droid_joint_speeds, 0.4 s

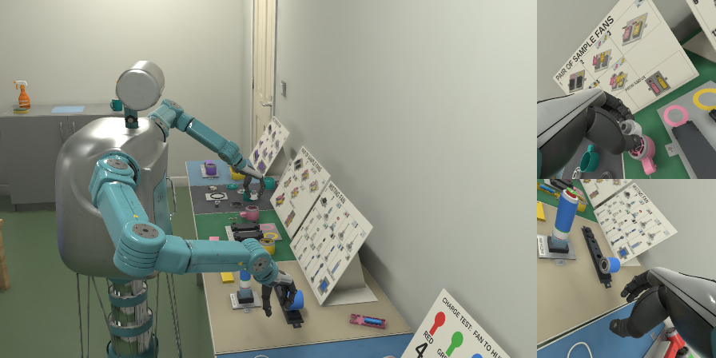R joints 73 68 -87 100 89 -38 -17, 481 -301 133, 0 0 -100, 71 70 0, 44, tips 15 17 124, 23 76 125, 6 76 125. L joints 50 94 -75 108 42 -38 68, 400 536 129, 0 1 -100, -91 -42 -1, 25, tips 16 -27 124, 25 -65 125, 6 -68 125. Torso joints 362. Base. Camera 440 -1494 920, 1 94 -34, 100 0 2

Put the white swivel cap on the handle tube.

[0.00, 0.00, 0.00, 0.00, 0.00, 0.00, 0.00, 0.54, 0.000, 0.000, 0.000, 0.000, 0.000, 0.000, 0.000, 0.000, 0.000, 0.03, -0.20, 0.15, 0.59, -0.23, -0.56, 0.18, 0.90, -0.005, 0.020, 0.010, 0.001, -0.011, 0.005, 0.000, -0.010, 0.005, 0.000, 0.000, 0.000, 0.000]
